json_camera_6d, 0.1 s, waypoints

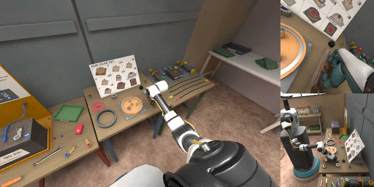R 71 30 875, -4 70 71, -38 -67 64, 26, tips 16 18 106, 16 75 108, 6 43 74, -10 40 66, -22 39 60. Base. Camera 662, 3 -70 -72
{"arm": {"position": [0.071, 0.030, 0.875], "rotation": [-0.923, 0.247, -0.293, -0.382, -0.668, 0.639], "gripper": 0.026, "thumb": [0.016, 0.018, 0.106], "index": [0.016, 0.075, 0.108], "middle": [0.006, 0.043, 0.074], "ring": [-0.010, 0.040, 0.066], "little": [-0.022, 0.039, 0.060]}, "base": [0.000, 0.000, 0.000]}

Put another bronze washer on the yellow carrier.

{"arm": {"position": [0.070, 0.037, 0.883], "rotation": [-0.924, 0.247, -0.292, -0.381, -0.669, 0.638], "gripper": 0.026, "thumb": [0.016, 0.018, 0.106], "index": [0.017, 0.076, 0.108], "middle": [0.006, 0.044, 0.074], "ring": [-0.010, 0.040, 0.065], "little": [-0.021, 0.039, 0.059]}, "base": [0.000, 0.001, -0.001]}
